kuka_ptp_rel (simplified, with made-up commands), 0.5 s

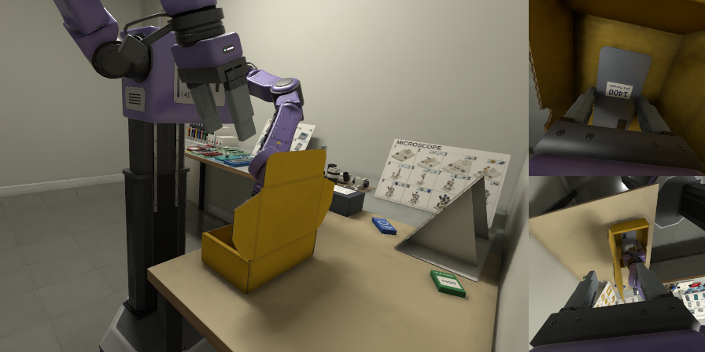R joints 149 40 15 95 -1 -69 -62, 528 -276 1071, 5 42 -91, -99 11 0, 70. L joints 82 -13 55 55 -58 -69 -10, 485 -97 768, 0 0 -100, 99 -10 0, 71. Torso joints 784. Base. Camera 829 -576 1106, -58 78 -25, 78 61 9

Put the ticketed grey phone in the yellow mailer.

R: PTP_REL {A1 -0.05, A2 0.00, A3 0.01, A4 -0.06, A5 0.02, A6 -0.03, A7 -0.02}
L: PTP_REL {A1 0.02, A2 -0.02, A3 0.01, A4 -0.04, A5 0.09, A6 -0.03, A7 -0.10}
L: GRIP(86.4)
